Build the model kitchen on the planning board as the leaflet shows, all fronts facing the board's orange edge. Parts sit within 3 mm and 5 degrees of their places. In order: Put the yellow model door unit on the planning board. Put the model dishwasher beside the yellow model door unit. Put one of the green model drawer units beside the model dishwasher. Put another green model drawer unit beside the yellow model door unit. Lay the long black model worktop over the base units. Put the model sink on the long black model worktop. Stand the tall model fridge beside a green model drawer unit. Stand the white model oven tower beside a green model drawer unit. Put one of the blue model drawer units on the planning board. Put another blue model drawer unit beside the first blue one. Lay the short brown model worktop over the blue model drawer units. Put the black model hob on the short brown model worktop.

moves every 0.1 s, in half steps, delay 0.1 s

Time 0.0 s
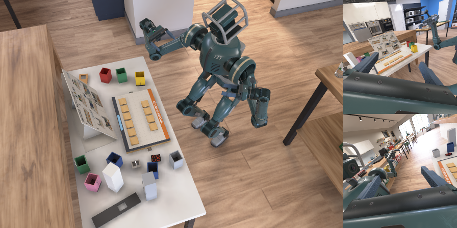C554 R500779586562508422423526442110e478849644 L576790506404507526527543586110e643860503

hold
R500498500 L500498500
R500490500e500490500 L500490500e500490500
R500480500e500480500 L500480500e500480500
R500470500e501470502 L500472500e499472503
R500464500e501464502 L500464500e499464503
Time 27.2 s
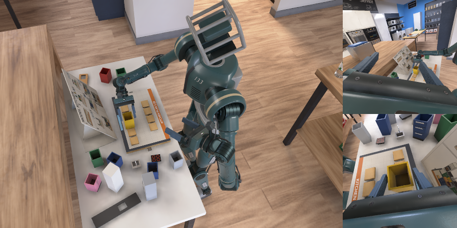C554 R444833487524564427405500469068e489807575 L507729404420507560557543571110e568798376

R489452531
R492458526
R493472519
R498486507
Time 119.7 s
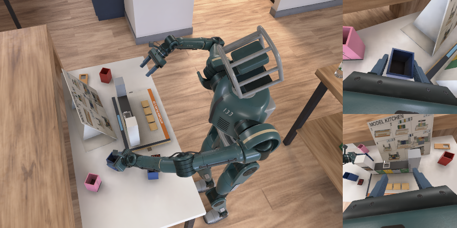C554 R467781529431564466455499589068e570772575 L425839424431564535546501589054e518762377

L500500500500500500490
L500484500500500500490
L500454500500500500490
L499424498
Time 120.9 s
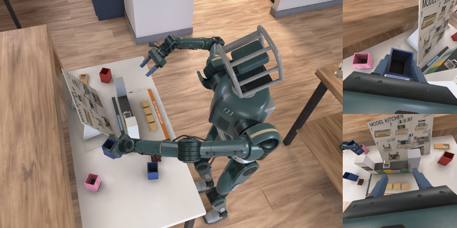C554 R467781529431564466455499589068e570772575 L426804425431564535546501589054e520732373

L502460508501502502500e508494479
L504452511501504502500e508494479
L512432524500508500500e512486477
L523414539500512500500e514470485
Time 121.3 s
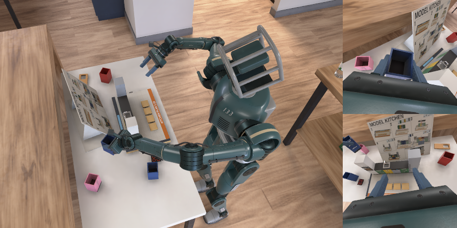C554 R467781529431564466455499589068e571772575 L427796427432564536547501588054e521731369

L534414560500516500500e511468496
L541428575500520500500
L547450586500524500500
L551466593500526500500
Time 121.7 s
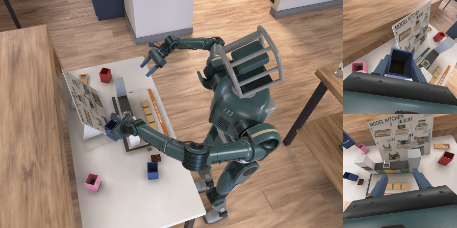C554 R467781529431564466455499589068e570772575 L434779439436564543557501582054e524725367

L554480596500528500500
L557490597500528500500
L555500598502528499500
L557506597502528499500
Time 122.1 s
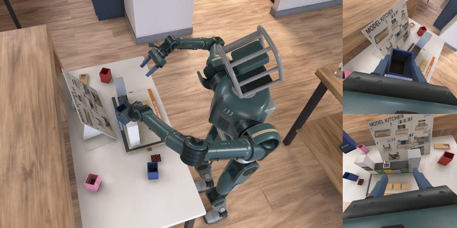C554 R467781529431564466455499589068e570772575 L447774461448564556574501567054e522726374

L556516595502528499500
L555524594502528499500
L554536588500526500500
L549546581500524500500
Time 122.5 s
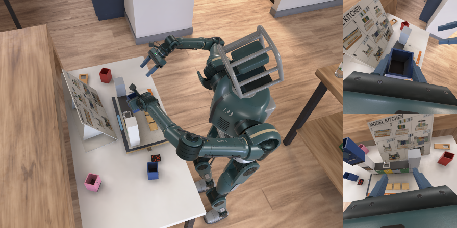C554 R467781529431564466455499589068e570772575 L459779482462564566587500550054e518732383

L541554569502520499500
L532560555502516499500
L526566542500512500500
L521570533500510500500
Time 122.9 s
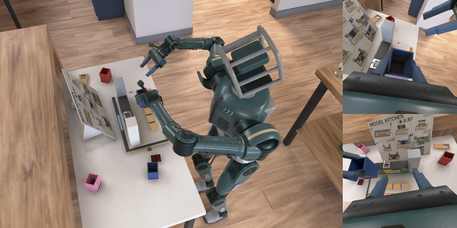C554 R467781529431564466455499589068e570772575 L468791496472564571593500537054e516742391

L516572524500508500500
L512576517
L507578510501502502500
L504578507
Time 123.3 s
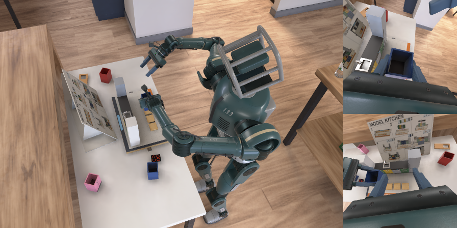C554 R467781529431564466455499589068e570772575 L471808501475565572594500533054e516753396

L503580503
L502576499
L502568499
L500552500
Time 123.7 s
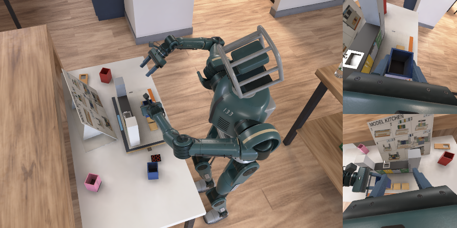C554 R467781529431564466455499589068e570772575 L471824501475564573595500532054e517765399

L500528500
hold
hold
hold
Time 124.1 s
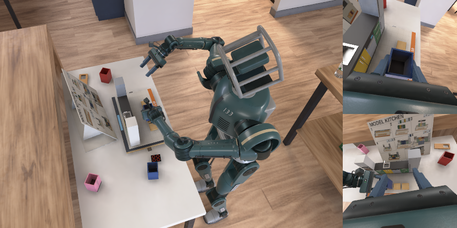C554 R467781529431564466455499589068e570772575 L471829501475564572595500532054e518767399

hold
L504512499497502499500
L508522499
L508524499
L504520501498502501500
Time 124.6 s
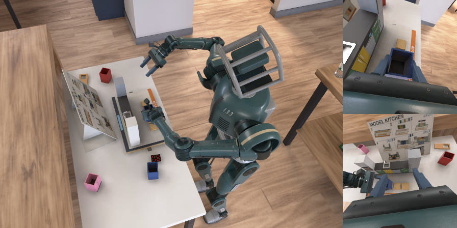C554 R467781529431564466455499589068e570772575 L472832501476565572595500531054e518770400

L502520499
L502516499
L499510498
L499504498
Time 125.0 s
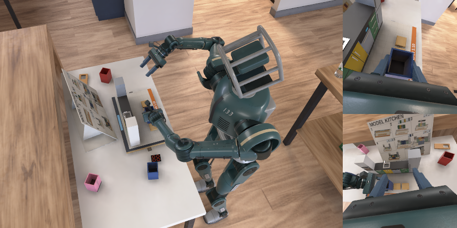C554 R467781529431564466455499589068e570772575 L473836501477565572595500531054e519773400

hold
hold
L500500500500500500515
hold
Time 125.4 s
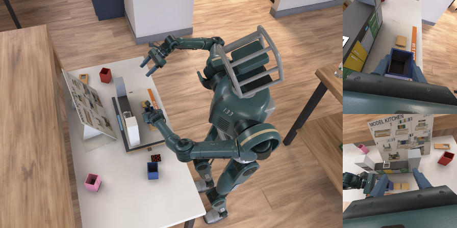C554 R467781529431564466455499589068e570772575 L473836501477565572595500531059e519773400

hold
hold
L503492495
L505480488
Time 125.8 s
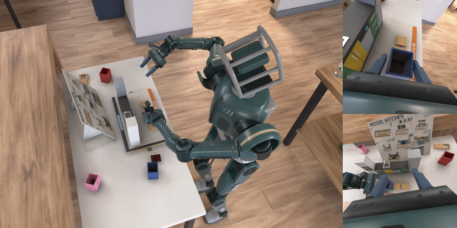C554 R467781529431564466455499589068e570772575 L473836501477565572595500531069e519772400

L506468479e488452475
L510456472
L511452469
L510458474
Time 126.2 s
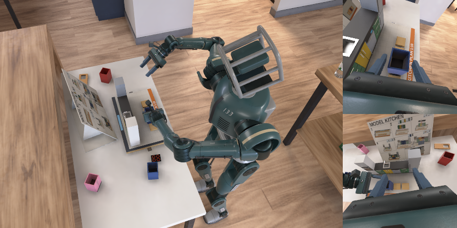C554 R467781529431564466455499589068e570772575 L474827495476565572595501531069e516760394

L507472483499500498500
L502486493
hold
hold
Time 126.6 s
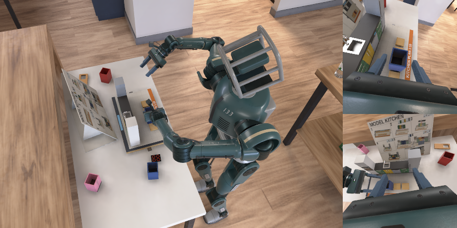C554 R467781529431564466455499589068e570772575 L475823493476566572595500531069e516756391

hold
L517502474500502500508
L535502445500504500500
L546500422500506500500e509484417
L554500413500508500500e519516395
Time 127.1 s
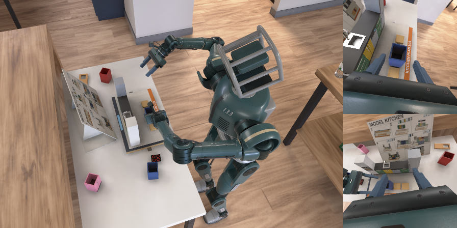C554 R467781529431564466455499589068e570772575 L480824485477566572596501529077e516752382

L551502404500508500500e526516393
L542504402500508500500
L533504399500508500500
L528504397500508500500
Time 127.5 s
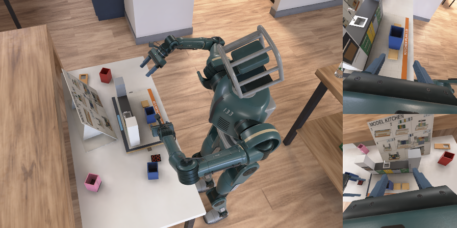C554 R467781529431564466455499589068e571772575 L488824467481566573597501525077e521753364

L519504395500508500500
L507506393500508500500
L497506394500508500500
L491506394500508500500
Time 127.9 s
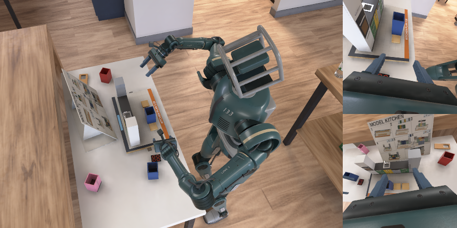C554 R467781529431564466455499589068e571772575 L492825441486566574598500518077e538764339

L481506395500508500500
L473506397498508501500
L466506400498508501500
L463506405500506500500e519504488
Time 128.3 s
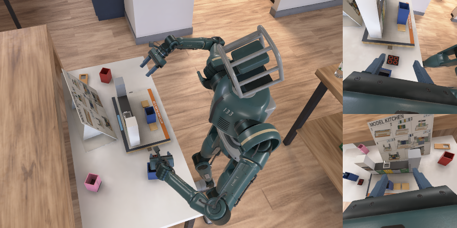C554 R467781529431564466455499589068e571772575 L488826419490566575599500512077e549769331

L467506423500504500500
L474504445498504501500
L486504471
hold
